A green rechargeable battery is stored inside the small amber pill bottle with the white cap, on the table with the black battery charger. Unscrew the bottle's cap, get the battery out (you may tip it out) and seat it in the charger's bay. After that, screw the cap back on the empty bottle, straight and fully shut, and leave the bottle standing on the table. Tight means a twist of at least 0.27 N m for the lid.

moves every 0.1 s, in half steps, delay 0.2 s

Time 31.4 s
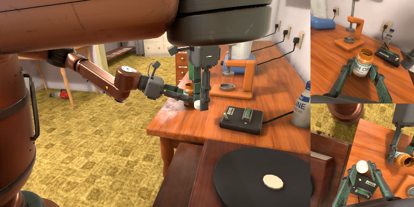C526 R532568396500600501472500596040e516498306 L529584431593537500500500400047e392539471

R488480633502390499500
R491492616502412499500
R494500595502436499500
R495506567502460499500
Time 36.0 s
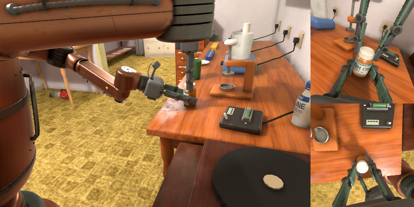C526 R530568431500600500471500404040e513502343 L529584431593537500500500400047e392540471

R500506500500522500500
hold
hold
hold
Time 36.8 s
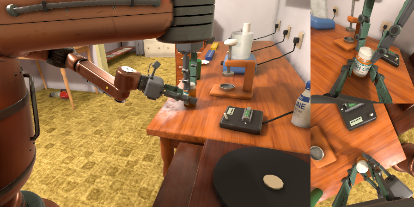C526 R530568431500600500440500420040e513502343 L529584431593537500500500400047e392539471

R501506497500576500500
R501506497500574500500
R502506499500560500500
R502506499500542500500
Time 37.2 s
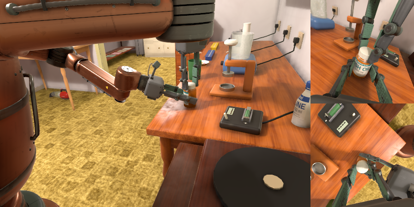C526 R530568431500600501415500448040e513502343 L529584431593537499499500400047e392539471

R502506499500524500500
hold
hold
hold
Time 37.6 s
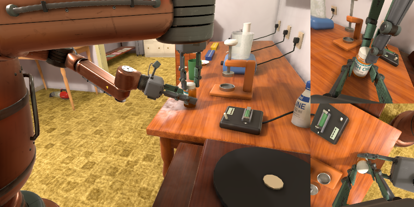C526 R530568431500600500406500467040e513503342 L529584431593537498498500400047e392539471

R500506500500508500522
hold
hold
hold
hold
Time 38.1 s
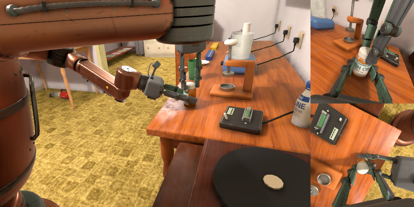C526 R530568431500600500405500469045e513503342 L529584431593537499499500400047e392539471

hold
R500492500 L500502500500500500535
R500478500
R500456500
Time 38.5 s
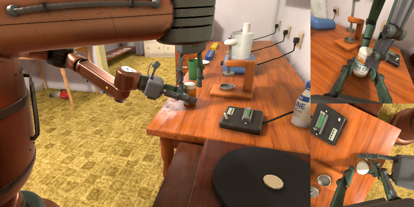C526 R530569431500600500404500470062e513503342 L529584431593537500500500400047e392539471

R500434500e500462504
R500422500
R500420500 L499498498
R499434498 L493496499
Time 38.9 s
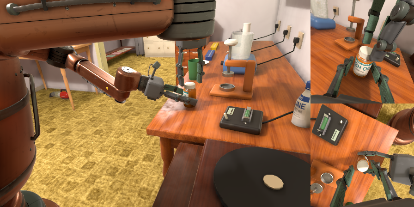C526 R530563431500600501404500471062e513500342 L529584432593537500500500400068e392540471

R499452498 L479488499
R499472498 L458478501
R498486501 L437466500
L424460500
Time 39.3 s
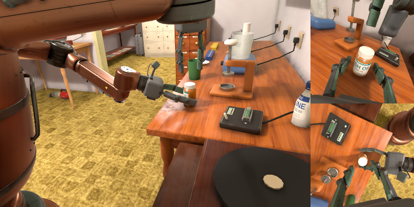C526 R530550431500600501404500471062e513494343 L528584431593537500500500400082e391539472

L423458498
L435464499
L453474499
L472484498
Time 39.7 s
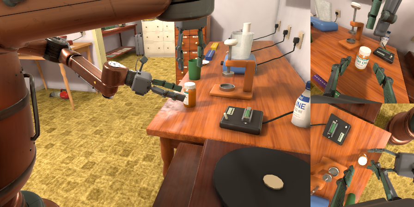C526 R530549431500600500404500471062e513493343 L516577431593537500500500400082e383534480

L486492498
L496496500
hold
hold
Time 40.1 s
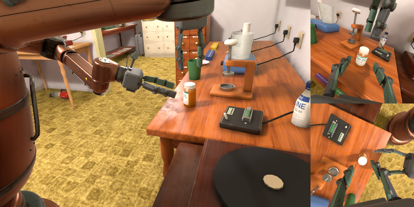C526 R530549431500600500404500471062e513493343 L510574431593537500500500400082e379532483

hold
hold
hold
hold
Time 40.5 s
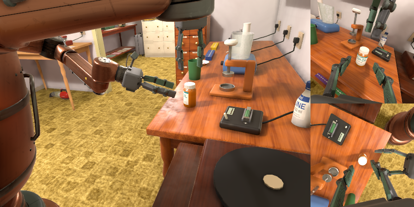C526 R530549431500600500404500471062e513493343 L510574431593537500500500400082e379532483

hold
hold
hold
hold
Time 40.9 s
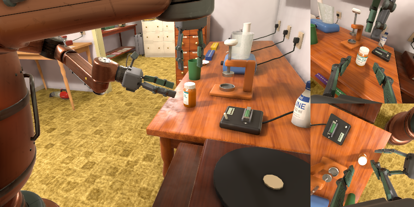C526 R530549431500600500404500471062e513493343 L510574431593537500500500400082e379532483

done
